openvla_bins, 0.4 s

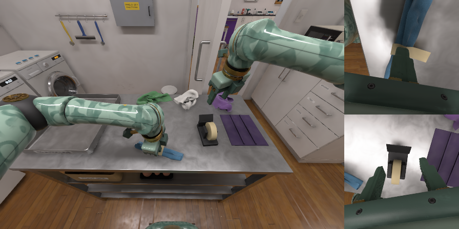R 177 -63 446, -3 51 86, 91 -34 23, 60. L -56 143 477, 6 64 77, 22 -76 61, 0. Base. Head 0 45. Camera 477, 0 -71 -71

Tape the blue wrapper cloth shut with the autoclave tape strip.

132 127 128 129 138 136 138 128 128 128 128 124 132 1 128 128 128 128 128
